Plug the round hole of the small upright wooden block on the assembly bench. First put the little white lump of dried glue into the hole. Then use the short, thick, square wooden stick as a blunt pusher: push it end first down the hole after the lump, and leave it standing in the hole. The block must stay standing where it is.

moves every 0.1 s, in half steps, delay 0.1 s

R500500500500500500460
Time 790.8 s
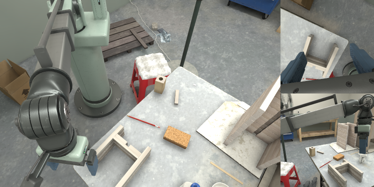C554 R459625281496599487401498512094e454576312

R508504510500500500460
R519510523500500500460
R538518543498498498460
R554526562496496494460
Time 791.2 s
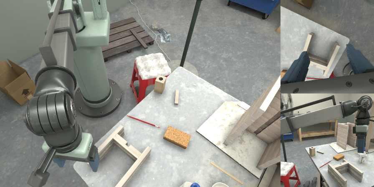C554 R462627284497599487401498512076e456577314

R571534580490490490466
R579538585486486486500
R583540589481482483500
R583540589479480479500
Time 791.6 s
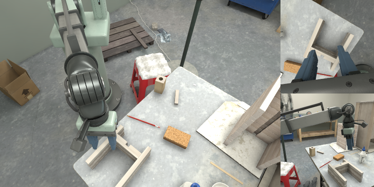C554 R477634301506597478400506503040e464584333

R587538591477478479500
R585536587475476481500
R585536589475476483500
R581536589475478485500
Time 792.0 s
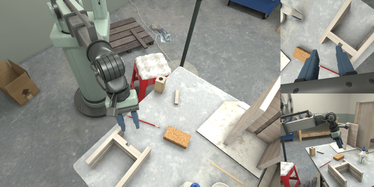C554 R496642320524590464403519484038e470595359

R585538591476478487500
R583538591478480489500
R583538591480480491500
R581538593480480495500
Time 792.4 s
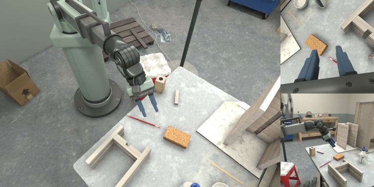C554 R514650339537580454409523466038e477607383

R581540591480480497500
R581538591482482497500
R581538591484484499500
R581540593484484503500
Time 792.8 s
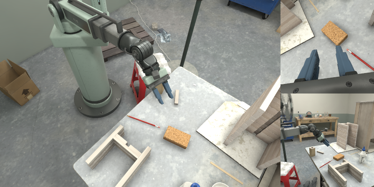C554 R532659359546572448415519451038e487619404

R579542591484484505500
R579542593484484505500
R581542593486484504500
R581544593488484506500
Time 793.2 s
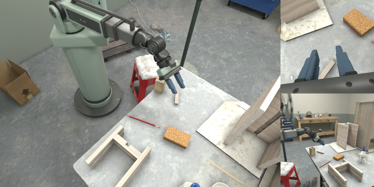C554 R549668379550568445421509440038e499629423

R579544589492488508500
R579546593494490506500
R575546585496492504500
R571546580498496502500
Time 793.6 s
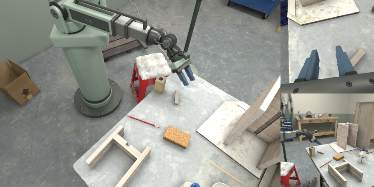C554 R567677398551567445426501433038e514638439

R558540564498498502500
R540532543
R521518521
R508508510
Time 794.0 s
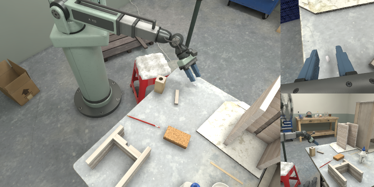C554 R578685410551566445427499432038e525645450

hold
hold
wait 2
R504512496
R506524492
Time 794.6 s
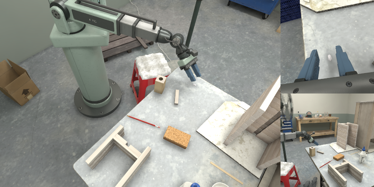C554 R578686410551567445427500432038e526646451

R508536490
R508540490
R506536494
R502524498
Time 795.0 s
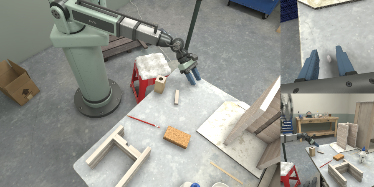C554 R580693408551567445427500432038e527652449

R500512500
hold
R500502500
R500502500502500500469
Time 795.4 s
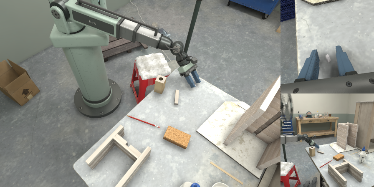C554 R580696408551567445427500432038e528654449

R500500500
R500500500500500500500
hold
hold
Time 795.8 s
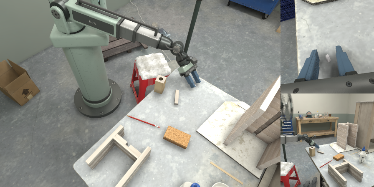C554 R580696408551567446427500432035e528654449

hold
hold
hold
hold
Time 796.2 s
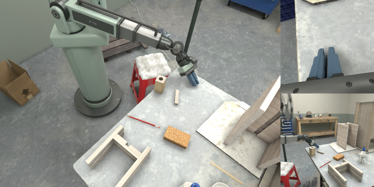C554 R580696408551567446427500432009e528654449

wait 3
R490486498
R478472495
R458456489500506500500
R441446486500510500500
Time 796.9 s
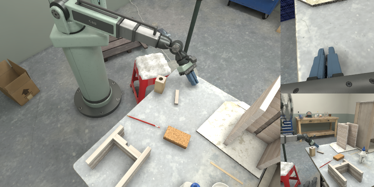C554 R578693408551567446427500432009e526652449

R429442484502516502500
R421436483502522502500
R419436483502524502500
R419438483502524502500
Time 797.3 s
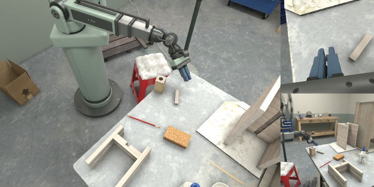C554 R563681405544568441420500441009e515641449

R413448481500524502500
R407462481500524502500
R405478481502520500500
R415490485502514500500
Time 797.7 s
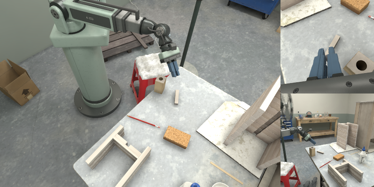C554 R544669401532569435410500456009e503631449

R434498488500508500500
R456506494
R480506497
R494502498
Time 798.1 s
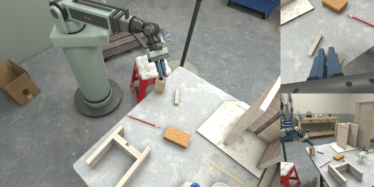C554 R530669399528570434408501462009e492630449

hold
hold
R502512502
R500520502500500500529
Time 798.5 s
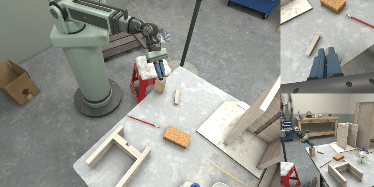C554 R529669398528569434408500462009e491630449

R500514500
R500506500
R500502500
hold
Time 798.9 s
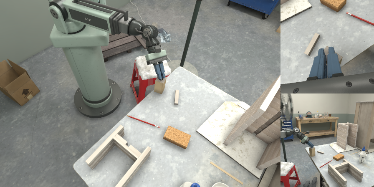C554 R529672399528569434408500462009e491633449

hold
hold
hold
hold
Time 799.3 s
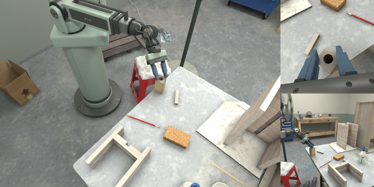C554 R529672399528569434408500462038e491633449

hold
R514490502
R530482501500504500500
R552484500498522500500
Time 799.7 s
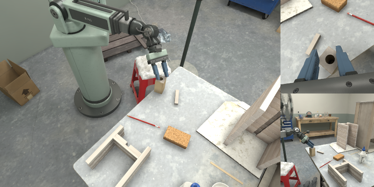C554 R531671399528570434408500462038e492632449

R566494500498540500500
R574514499498552500500
R568534498498558500500
R554554496498554500500
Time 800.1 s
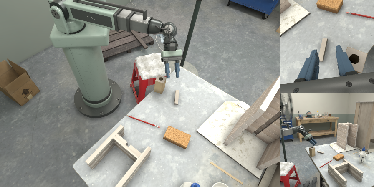C554 R545671398506569428400500492038e514632450

R538564495498544500500
R522560495498526500500
R510546496
R502524498
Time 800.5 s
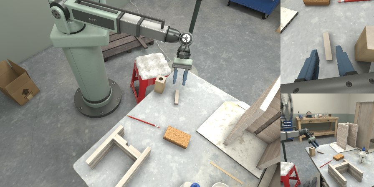C554 R552684397487567427402500518038e536643448

R500508500
hold
R500500500
R500502498
R500510494
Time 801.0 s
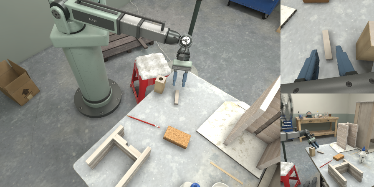C554 R552686397487567427402500518038e536645448

R500522490
R498534488
R498540488
R500534492
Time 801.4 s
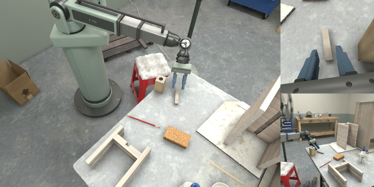C554 R552690396487567427402500518038e536649447

R500524498
R500514500
hold
hold
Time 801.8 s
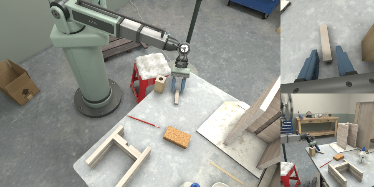C554 R552696394487567427402500518038e536654446

R500500502502500500462
hold
hold
hold
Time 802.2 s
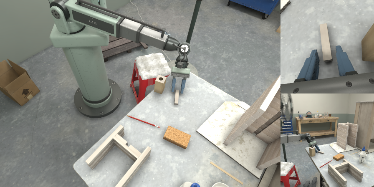C554 R552696395487568428402500518038e536654446

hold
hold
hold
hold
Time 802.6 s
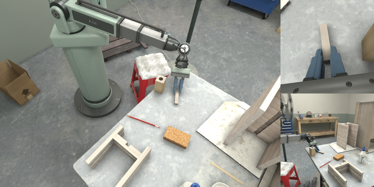C554 R552696395487568428402500518017e536654446

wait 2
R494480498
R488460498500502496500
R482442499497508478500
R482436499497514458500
